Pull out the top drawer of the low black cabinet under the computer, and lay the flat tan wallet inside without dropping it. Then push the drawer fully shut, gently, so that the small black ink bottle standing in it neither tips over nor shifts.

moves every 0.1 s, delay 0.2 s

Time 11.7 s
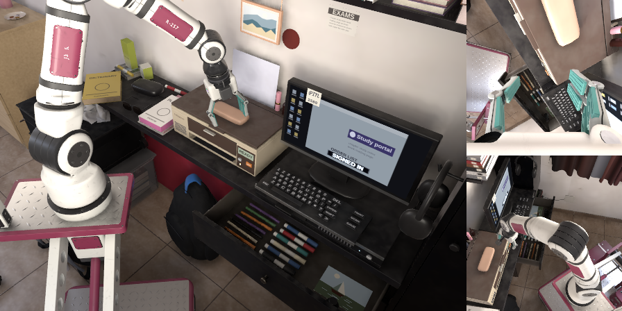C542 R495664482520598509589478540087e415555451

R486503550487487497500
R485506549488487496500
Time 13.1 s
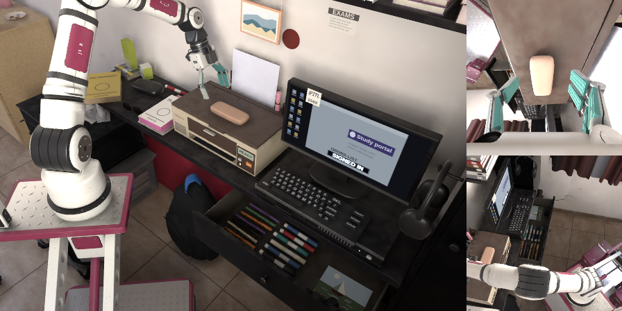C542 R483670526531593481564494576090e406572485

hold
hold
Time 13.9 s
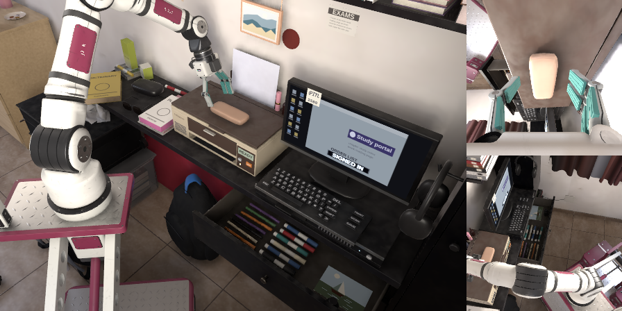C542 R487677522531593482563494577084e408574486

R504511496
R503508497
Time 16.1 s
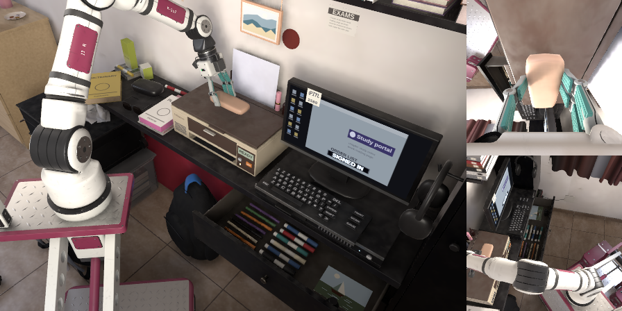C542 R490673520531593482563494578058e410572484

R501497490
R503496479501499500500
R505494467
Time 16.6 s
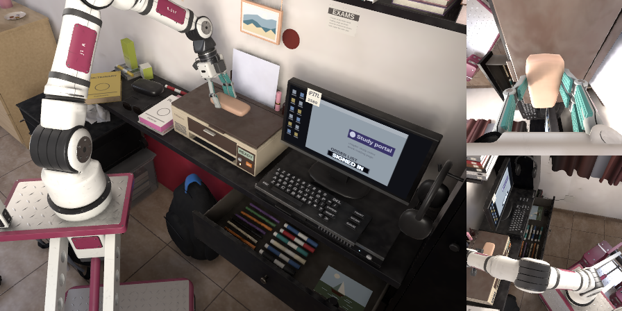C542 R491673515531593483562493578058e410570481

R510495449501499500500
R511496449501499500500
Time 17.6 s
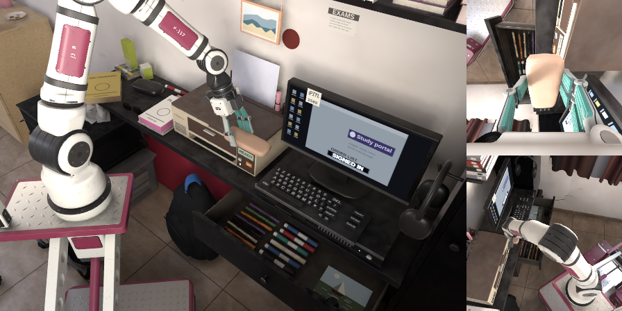C542 R504672462532594489558490581058e419557455

R521512454e528504477
R523515455501499499500e531507475
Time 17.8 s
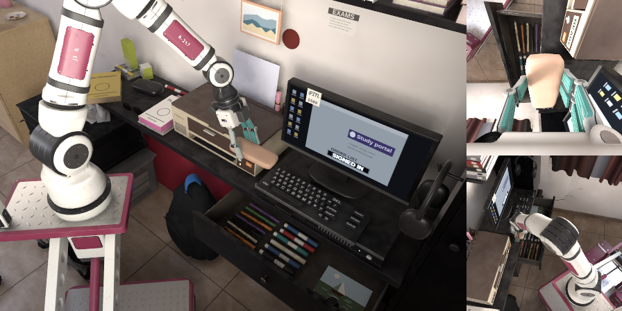C542 R509675452532594490557490582058e425557451

R524517456501498499500
R523519460500498499500
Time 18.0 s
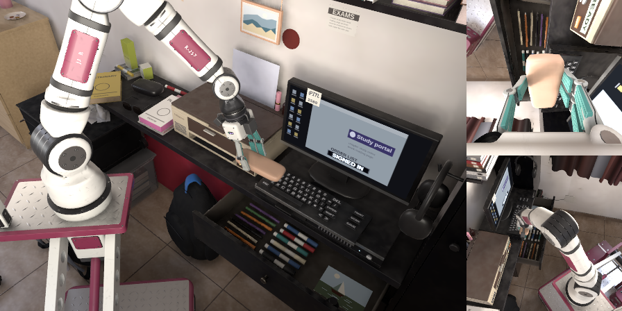C542 R513678442532594490556490582058e431558446

R524521461500498499500
R524525463
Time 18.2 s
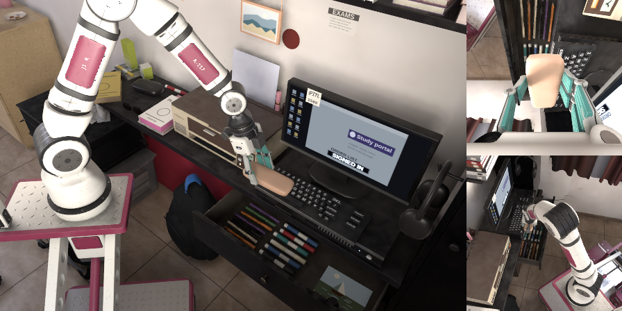C542 R519682432532594491555489583058e438561440

R523527464500499499500
R524531466499498499500
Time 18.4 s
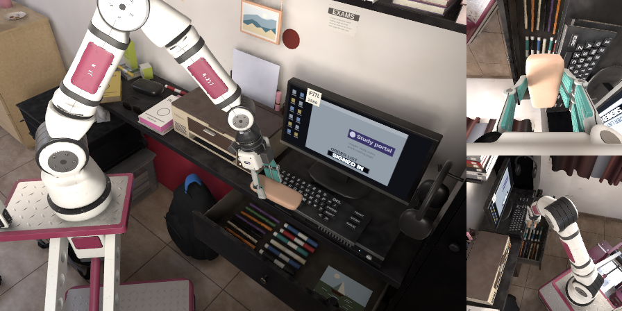C542 R524688423533594491554489584058e445564435

R524533470499498498500
R522536474500498498500
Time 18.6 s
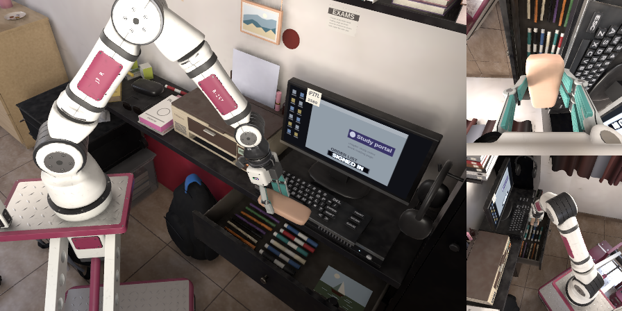C542 R529694415533594491553489584058e453569429

R522539476500498499500
R520541481499498499500
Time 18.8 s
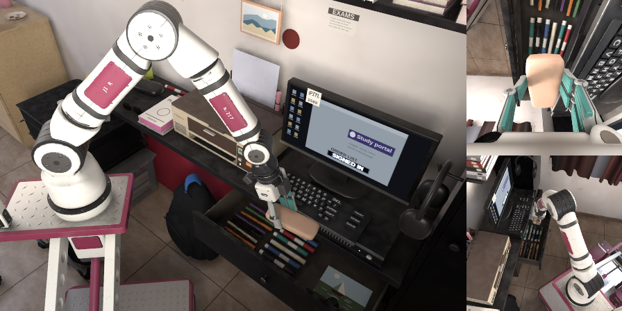C542 R535702409534594491552490585058e460575424

R519544484499498498500
R519543488499499498500
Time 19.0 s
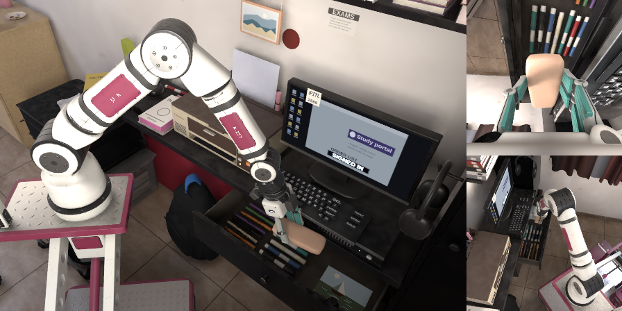C542 R540711403534594492550489586058e467582418

R520541490499499499500
R522537492499499499500
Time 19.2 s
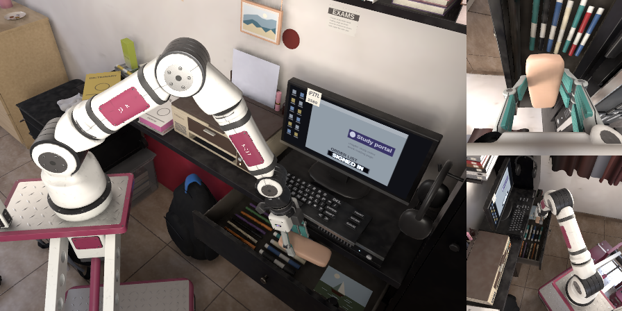C542 R544721400535593491549490586058e473591415

R523534493
R522531495
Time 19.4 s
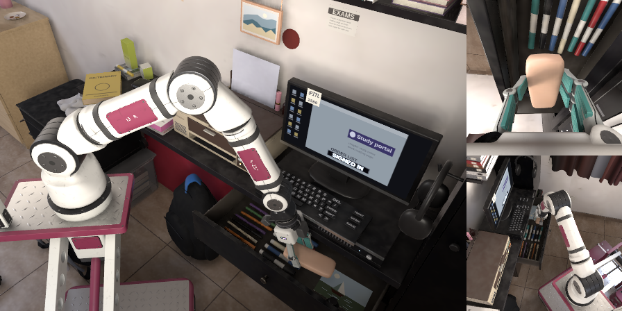C542 R548730397535593491549490587058e479600413

R520529495
R516527496
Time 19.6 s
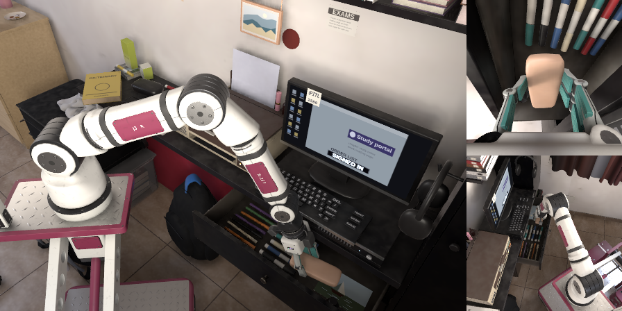C542 R554739395535593491548490587058e483609411

R512524497
R508517498
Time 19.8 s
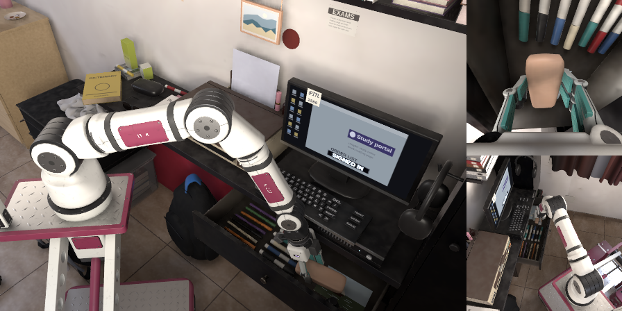C542 R558746394535593491548490587058e486617410

R504512499
R502507500
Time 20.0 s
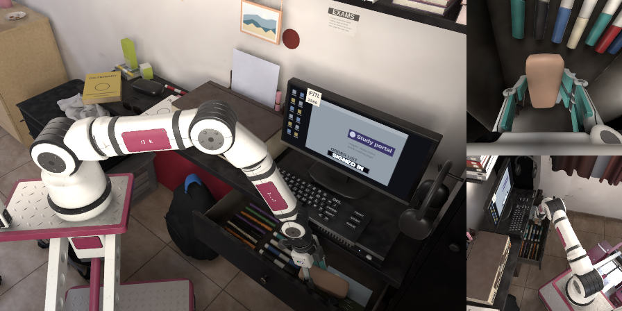C542 R561751393535593491548490587058e487624410

R501505500
R500505500
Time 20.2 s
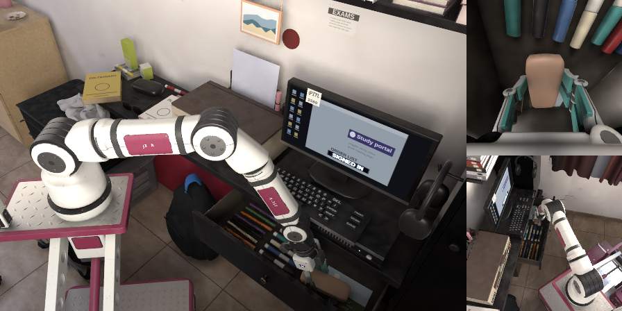C542 R562755393536593491548490587058e488627409

R500505500
R499506501
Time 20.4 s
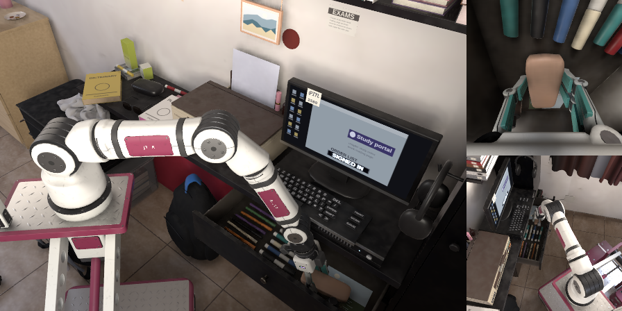C542 R563756393536593491548490587058e488629409

hold
hold
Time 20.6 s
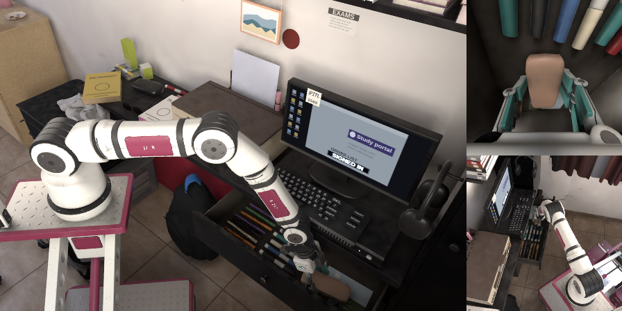C542 R563756392536593490548490587058e488629410

R500498500500500500500
hold
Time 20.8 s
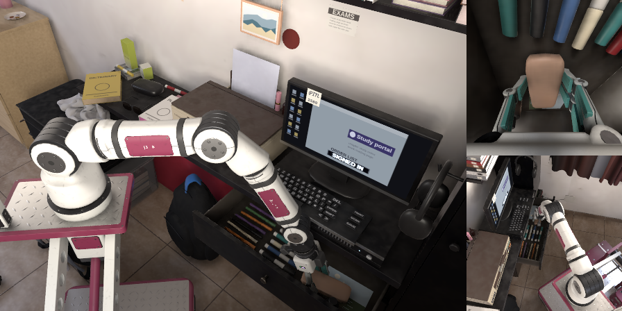C542 R563756393536593490548491587058e488629410

R500499499
hold
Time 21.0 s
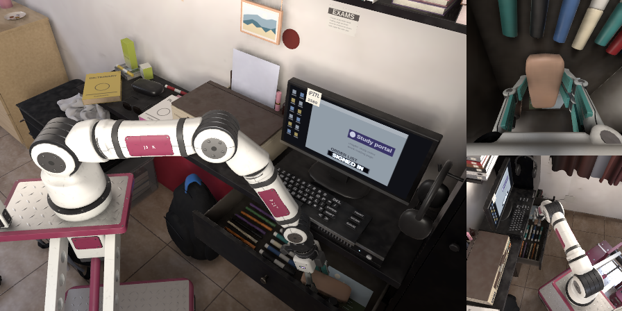C542 R563756393536593490548491587058e488629411

hold
R499498500
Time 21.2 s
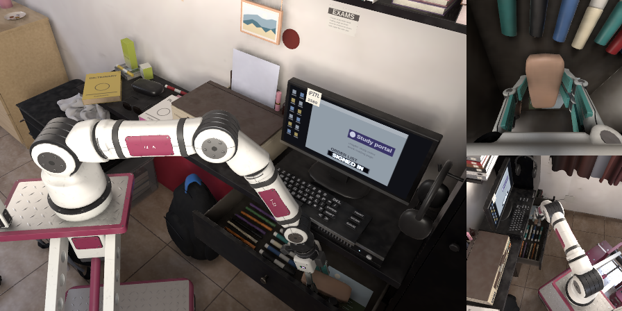C542 R563756393536593490548491587058e488629410

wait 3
R500498500500500500512
hold
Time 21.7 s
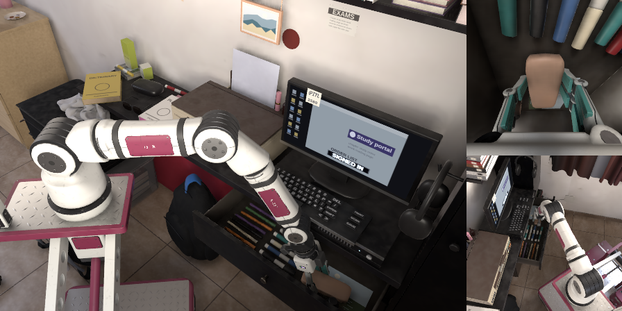C542 R563756393536593490548491587058e488629410

hold
hold
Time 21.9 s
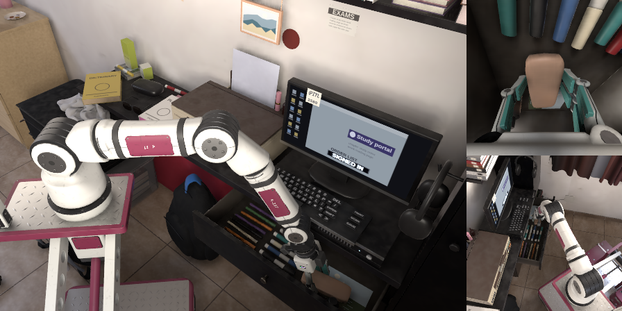C542 R563756393536593490548491587070e488629411

R499498499
R496493498501500500500
R493487496
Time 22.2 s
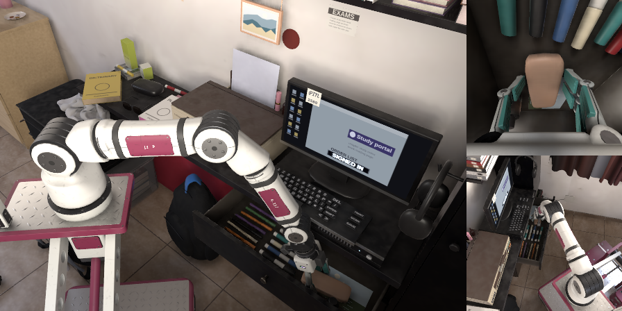C542 R563756393536593490548491587070e488629411

R490478496
R488469497500500500490
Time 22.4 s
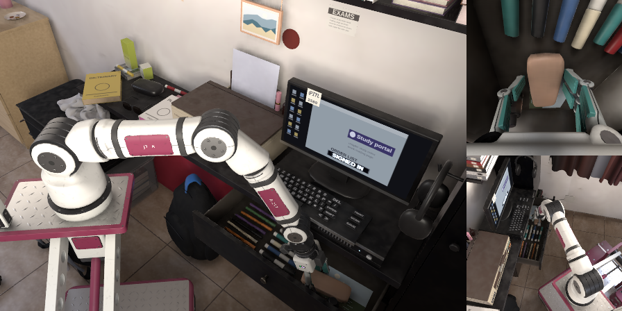C542 R562755392536593490548490587070e488628410

R485462499
R482459501501500501481
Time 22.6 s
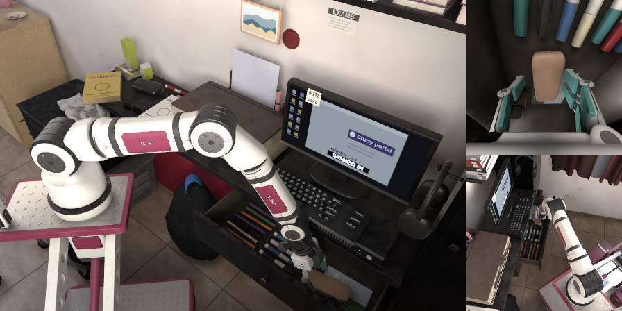C542 R560749391536593491548490587070e487623409

R479456499502500503500
R476454494503501505487
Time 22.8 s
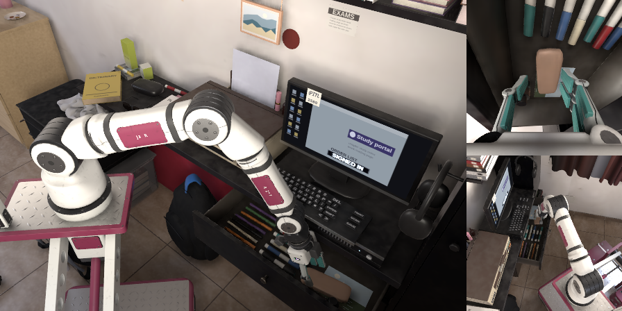C542 R557741391536593491548490587057e485615409

R472459485507502509500
R467467477511503512488
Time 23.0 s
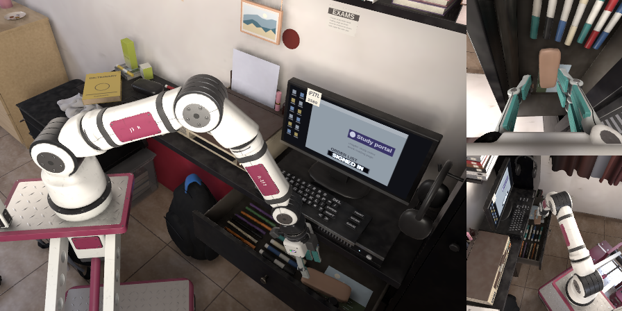C542 R552731391534594492549490587045e481605408

R463478469514502512500
R461491469516501510488
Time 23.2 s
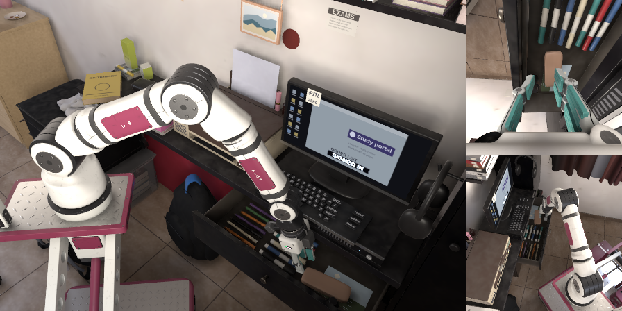C542 R546723387527596497551488585033e476597404

R463504469518501506500
R466514472519501503485
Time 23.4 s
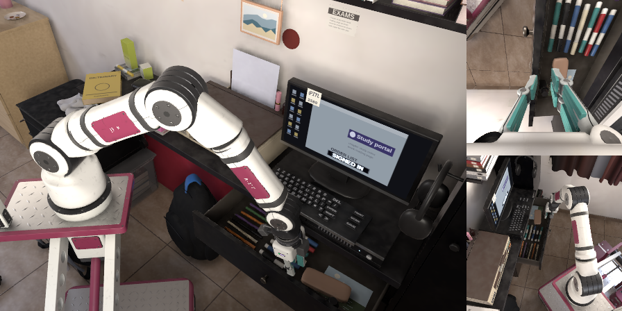C542 R537720381520598507554483583022e471593393

R472523477520501500500
R479529483519502496500
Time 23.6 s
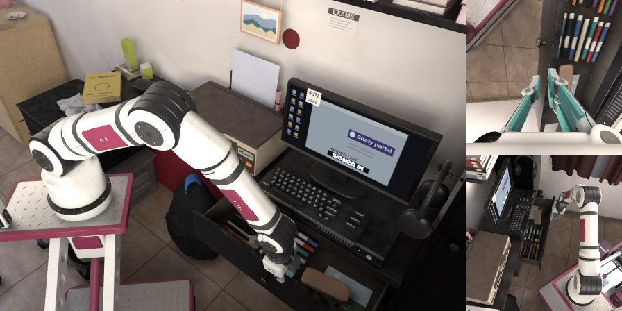C542 R530722375516597520555474579010e466594380

R486533489518503493500
R492534496517503491500
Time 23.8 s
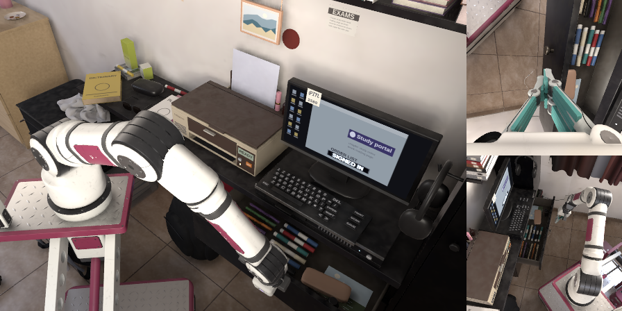C542 R524727371517593533555463574000e461599367

R499533502515503488500
R504531506513504487500
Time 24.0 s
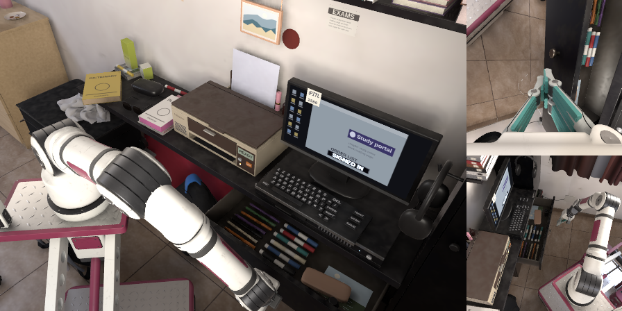C542 R522735369524586545555450567000e455609354

R507526509510505487500
R509520511508505487500
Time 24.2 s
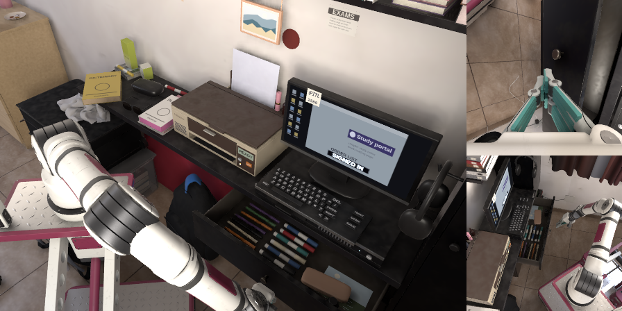C542 R522742370532579553551439560000e450621345

R508513509506505489500
R506508506504503493500
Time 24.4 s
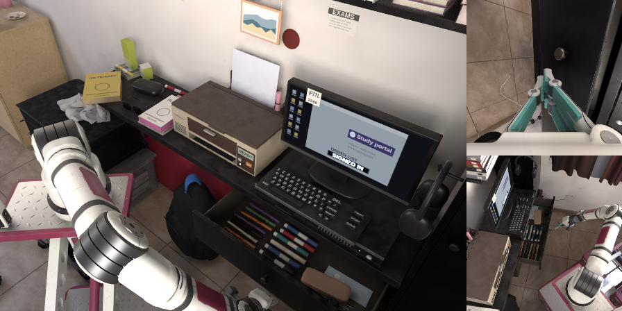C542 R524748372541571557547430554000e445632338

R503504503502502496500
hold
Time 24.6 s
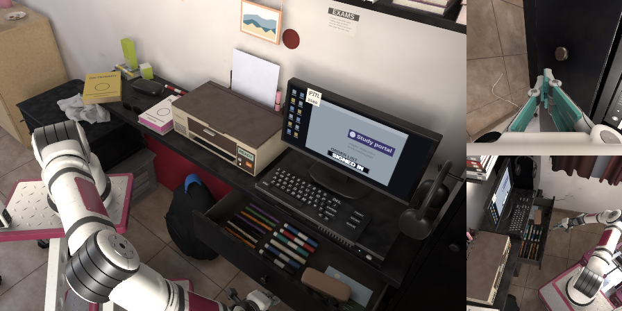C542 R525750374548566558543425550000e440641334

hold
hold
